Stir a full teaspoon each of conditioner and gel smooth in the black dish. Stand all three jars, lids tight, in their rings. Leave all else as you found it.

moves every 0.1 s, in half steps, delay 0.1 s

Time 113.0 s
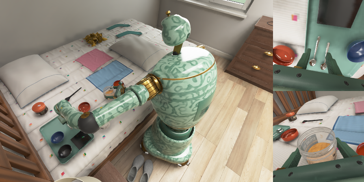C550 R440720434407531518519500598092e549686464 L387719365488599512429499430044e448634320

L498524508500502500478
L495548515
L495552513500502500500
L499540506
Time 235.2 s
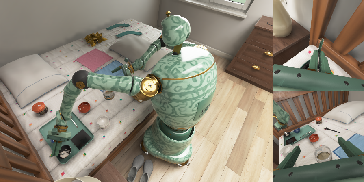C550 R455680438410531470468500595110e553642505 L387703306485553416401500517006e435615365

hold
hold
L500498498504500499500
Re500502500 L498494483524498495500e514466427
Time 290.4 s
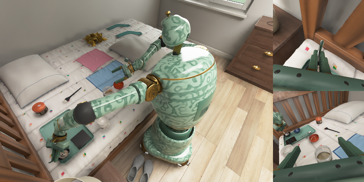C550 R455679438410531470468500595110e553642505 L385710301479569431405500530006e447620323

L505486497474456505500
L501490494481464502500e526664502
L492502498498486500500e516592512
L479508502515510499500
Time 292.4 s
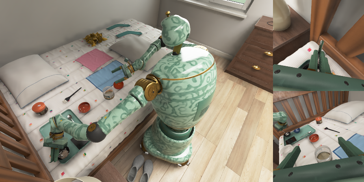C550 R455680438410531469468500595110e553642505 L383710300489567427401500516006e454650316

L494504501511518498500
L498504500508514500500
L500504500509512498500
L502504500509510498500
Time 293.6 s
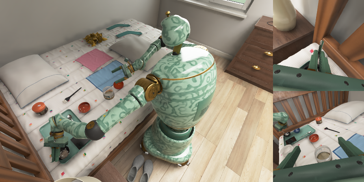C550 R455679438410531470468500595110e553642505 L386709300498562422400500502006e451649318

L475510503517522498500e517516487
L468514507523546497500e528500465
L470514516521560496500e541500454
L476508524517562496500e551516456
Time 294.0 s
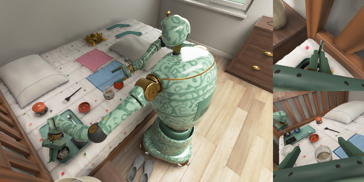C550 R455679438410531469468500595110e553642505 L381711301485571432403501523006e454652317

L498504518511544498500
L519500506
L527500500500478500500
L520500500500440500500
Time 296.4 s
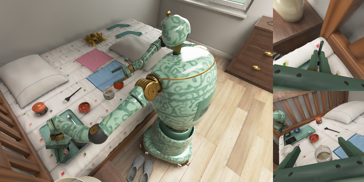C550 R455679438410531470468500595110e553642505 L391713302506575434400500491007e455652315

L469494503500502500500
L455498490500528500500
L454492484489550502500
L459484491474566505500e515468467
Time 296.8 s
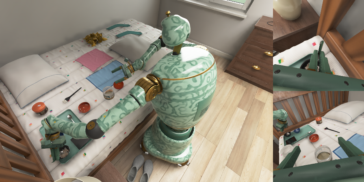C550 R455679438410531469468500595110e553642505 L383712301499573432400500502007e451651320

L471480502466570507500e536500457
L484478509463562510500e549522455
L502486502476544509500e552526458
L516494493495524503500e547518463
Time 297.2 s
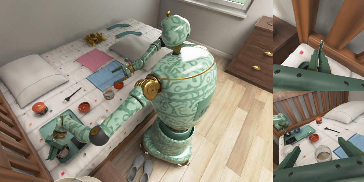C550 R455679438410531469468500595110e553642505 L379708302466557425409500542007e457651313

L526504485511496496500
L530510486521472490500
L535514491526450491500
L540514496526436493500
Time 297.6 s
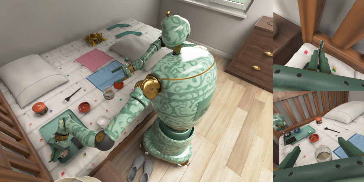C550 R455679438410531470468500595110e553642505 L385710300478567429404499529007e462655310

L537510508521434496500
L529506517517440498500
L507502508508488500500
L482496490498542500500
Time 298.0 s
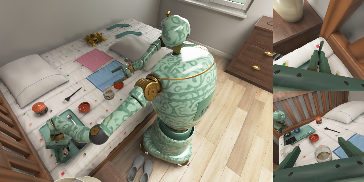C550 R455680438410531470468500595110e553642505 L391712302504575434400500493007e456653315

L485490484484534499500
L501480494469492501500e479500522
L510476502463468502500e459512548
L504480501469464501500
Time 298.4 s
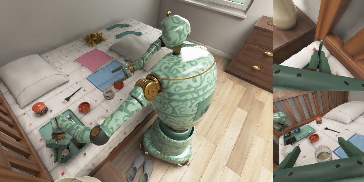C550 R455680438410531470468500595110e553642505 L389710300498565424400500504007e456654315

L496484499477466501500
L487494503492480500500
L479504504508498502500
L472510498522518503500e505488485
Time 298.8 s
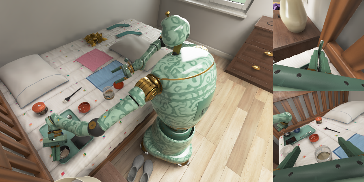C550 R455680438410531470468500595110e553642505 L388708300513555418401500484007e449661327

L466512497528540502500e521466451
L464516507531558499500e532464435
L463518519529568496500e542482439
L470512524523564497500e545502450
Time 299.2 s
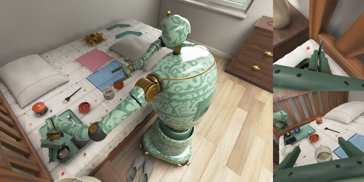C550 R455680438410531469468500595110e553642505 L380712302485572433402501522007e455655317

L488502526511554498500
L510500519502534500500
L528498502500510500500
L536498483500484500500
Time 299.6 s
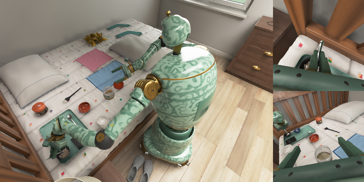C550 R455680438410531469468500595110e553642505 L381712305469575442411500547007e464658310

L540498468500458500500
L535494469489446502500
L530486486475444503500
L525476499462446504500
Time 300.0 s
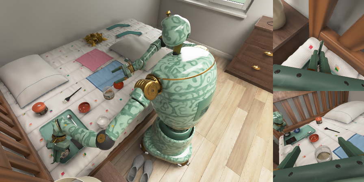C550 R455679438410531470468500595110e553642505 L388711300490570429401501514007e460658313

L512474501465452503500
L498480498473458502500
L487490501487472501500
L481500502504494501500
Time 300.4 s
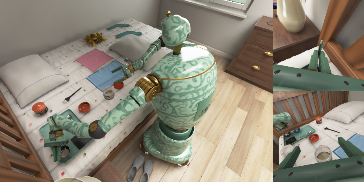C550 R455679438410531470468500595110e553642505 L389708300512556418401500486007e451660324

L480504498514506503500
L489502496
hold
hold
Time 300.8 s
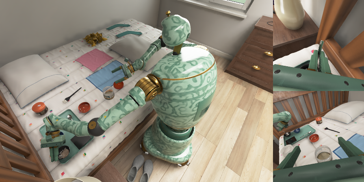C550 R455679438410531469468500595110e553642505 L386709300510560421401500487007e449660327

hold
L486506499512524501500
L471514502525548499500e525460440
L465516511529562496500e536464436
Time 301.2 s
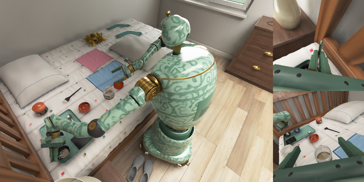C550 R455680438410531469468500595110e553642505 L384710300501564423400500498007e450658325

L465514519528566496500e540486445
L476508526517560498500e545504454
L496500526506548499500
L518498512
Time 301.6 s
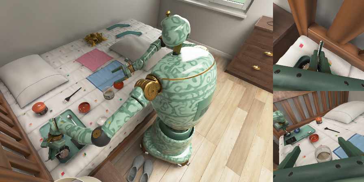C550 R455679438410531469468500595110e553642505 L378712304473576440409500541007e458655313

L532498495500498500500
L538496477493464503500
L538492467485436505500
L526486475477434503500
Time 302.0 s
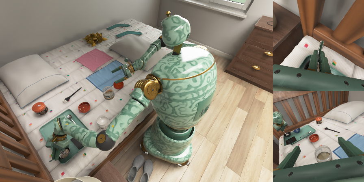C550 R455679438410531470468500595110e553642505 L384712302478573436405500532007e463657310

L517480489473446502500
L503480495481466504500
L490490498495486503500
L480504498510510500500
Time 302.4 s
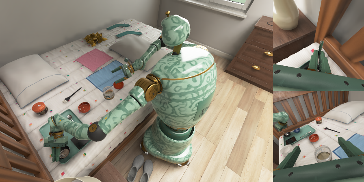C550 R455680438410531470468500595110e553642505 L387709300501563422400500499007e453655319

L473512502519534498500
L474512509523546497500e527480461
L479510514521548496500
L492508509515536497500
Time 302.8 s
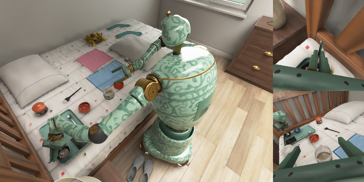C550 R455679438410531469468500595110e553642505 L381711301485573433403501523007e455652316

L510502500
L524496493496490501500
L532490486487466503500
L527488489481458504500
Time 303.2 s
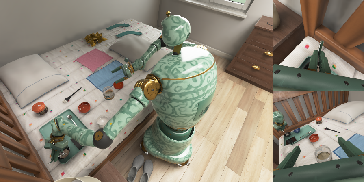C550 R455679438410531470468500595110e553642505 L385711301484573433403500524007e459654312

L519486496477460503500
L513482499477464503500
L498486498487476501500
L486496499500492500500
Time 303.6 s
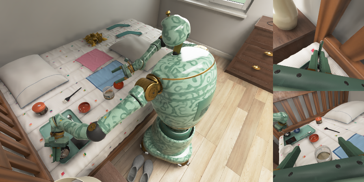C550 R455679438410531470468500595110e553642505 L387709300500563422400500500007e453651318

L478508499513516499500
L472514504521538498500e519478467
L475512511523548497500e534494458
L481510512521548496500
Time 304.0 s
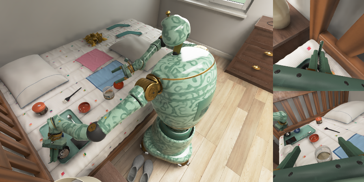C550 R455679438410531469468500595110e553642505 L382711301489570430401501516007e453651317

L496506507513532499500
L513500499
L517484498487494503500
L514468503472482506500
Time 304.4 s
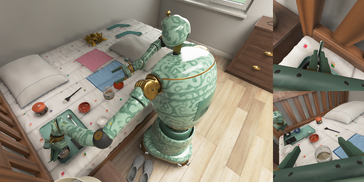C550 R455679438410531469468500595110e553642505 L382712302478575438406500533007e460654311

L510460510465476509500
L510460508463476510500e453466537
L507468504472482508500e469482528
L502482500
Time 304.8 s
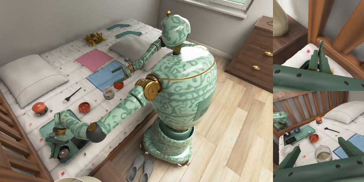C550 R455680438410531470468500595110e553642505 L384704304485554417402500518007e452648317

hold
hold
hold
hold
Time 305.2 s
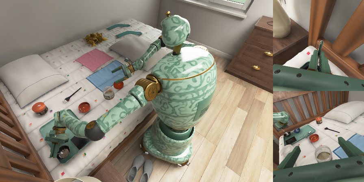C550 R455679438410531469468500595110e553642505 L384703303486553417401500516007e452648317

L501498494511500498500e508498490
L499498485526500495500
L498496479536500493500
L497494477542500493500
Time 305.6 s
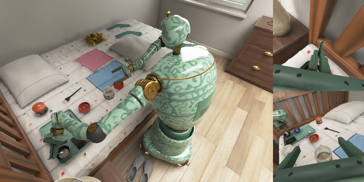C550 R455679438410531469468500595110e553642505 L384703301488567426401500516007e456650314

L497498475551500493500
L497502475561500491500
L498506479564500489500
L499506487553500491500
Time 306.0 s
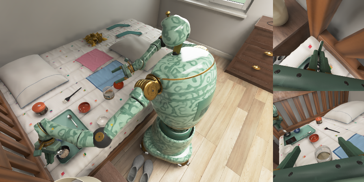C550 R455679438410531469468500595110e553642505 L383703296493589456401500516007e459654312

L499502496529500498500
hold
L500498498500500500500
hold
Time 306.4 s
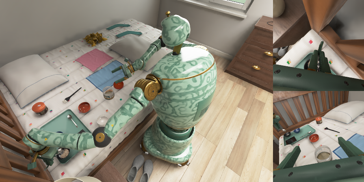C550 R455679438410531469468500595110e553642505 L383704295495596473401499517007e459654312

L500498500
L502500502489500502500
L502500509464500507500
L503502515443500510500
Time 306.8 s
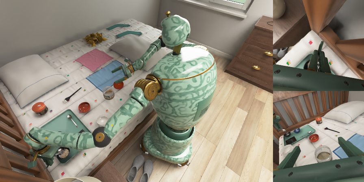C550 R455679438410531469468500595110e553642505 L383704296494594467401500516007e459654312

L505504524434500510500
L503512523445500509500
L503524513471500504500
L499532504494496501500
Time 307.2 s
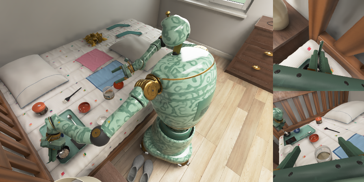C550 R455680438410531470468500595110e553642505 L384706300488572431401500517007e457652313

L495532505511486498500
L486516507508490500500
L476492505487520503500
L477482503470546508500
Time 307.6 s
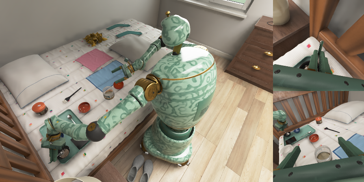C550 R455680438410531470468500595110e553642505 L382711301492573432401500512007e452650317

L489482504467554509500e541516462
L504488501478542508500e552530458
L519496490500514502500e544528469
L530506486515484495500
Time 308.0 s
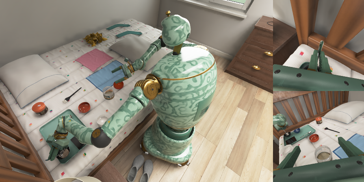C550 R455679438410531469468500595110e553642505 L380708301465558427410500543007e459652311

L537514490524454491500
L538516496526438491500
L532512505524436495500
L520506511516448499500
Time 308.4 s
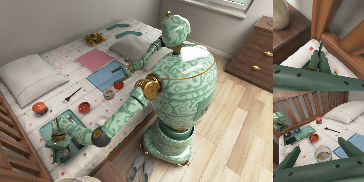C550 R455679438410531470468500595110e553642505 L388712300496573432400500506007e457653314

L498500510508474500500
L477496503502502500500
L464494494494528501500e496490501
L467492493487542501500
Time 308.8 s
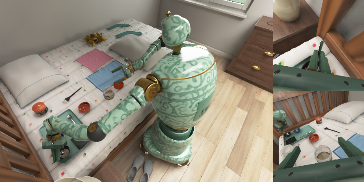C550 R455679438410531470468500595110e553642505 L386712301501575434400500499007e453652318

L476486499479546504500
L487486503479540504500
L500492500487524503500
L511498496498506502500
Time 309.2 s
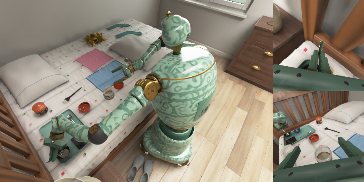C550 R455679438410531469468500595110e553642505 L381710301479565427404500528007e455650314

L517504496509488498500
L515506495513480497500
L509506496511480496500
L506504499509482498500
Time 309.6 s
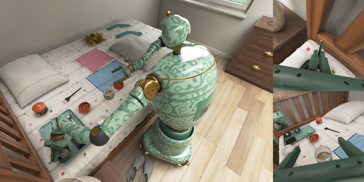C550 R455679438410531469468500595110e553642505 L384711300485570430402500520007e457651313

L506502501508484500500
L504502501508488500500
L498504500506492499500
L490500500502502500500
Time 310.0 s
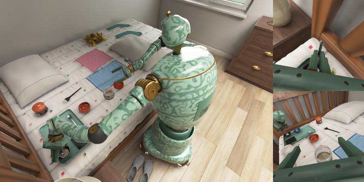C550 R455679438410531470468500595110e553642505 L385712300493574433401500510007e455651315

L483492502489520502500
L481486504481534504500
L484484507476540507500
L493488505480536506500
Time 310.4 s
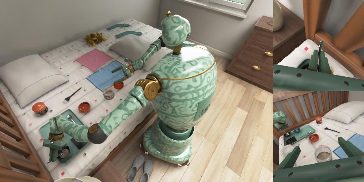C550 R455679438410531469468500595110e553642505 L381710301481567429403500526007e455650315

L507496497493520503500
L518502492507498497500
L529508490515472495500
L536512495522452494500
